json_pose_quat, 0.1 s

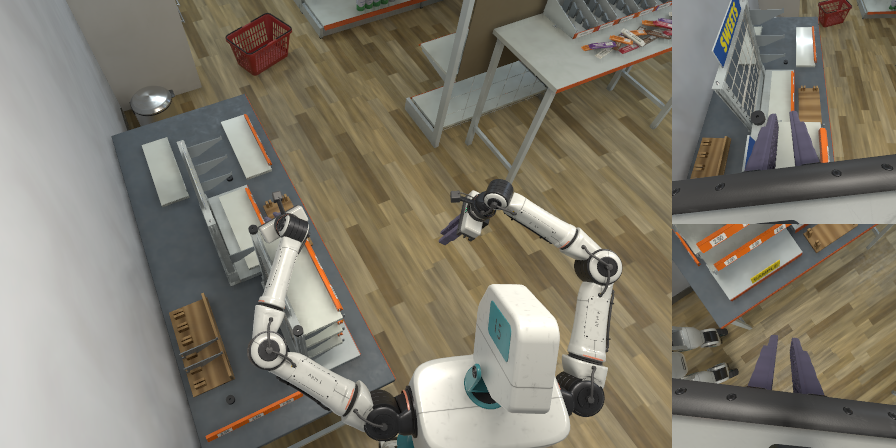R 523 -24 497, 13 32 -94, 92 -40 -1, 20. L 640 480 500, 64 28 -72, 46 -89 6, 18. Base. Camera -177 360 1709, 54 -5 -84, -10 -99 -1
{"right": {"position": [0.523, -0.024, 0.497], "rotation": [0.099, -0.823, -0.540, -0.144], "gripper": 0.020}, "left": {"position": [0.640, 0.480, 0.500], "rotation": [0.061, -0.898, -0.230, -0.369], "gripper": 0.018}, "base": [0.000, 0.000, 0.000]}

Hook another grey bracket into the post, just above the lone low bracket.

{"right": {"position": [0.523, -0.025, 0.496]}, "left": {"position": [0.625, 0.532, 0.509], "rotation": [0.075, -0.886, -0.314, -0.333], "gripper": 0.023}}
